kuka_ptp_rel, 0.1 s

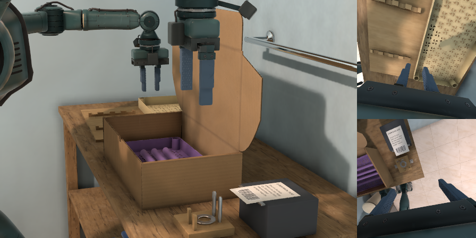R joints -26 127 29 95 123 -86 21, 436 -377 297, 0 0 -100, 0 -100 0, 110. L joints 89 61 -90 71 90 -89 -77, 520 455 132, 1 -1 -100, 100 4 1, 32. Torso joints 291. Base. Camera 185 -1273 493, 23 94 -26, 97 -24 0

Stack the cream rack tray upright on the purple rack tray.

L: PTP_REL {A1 -0.25, A2 -0.01, A3 -0.01, A4 -0.65, A5 -0.02, A6 0.25, A7 -0.64}
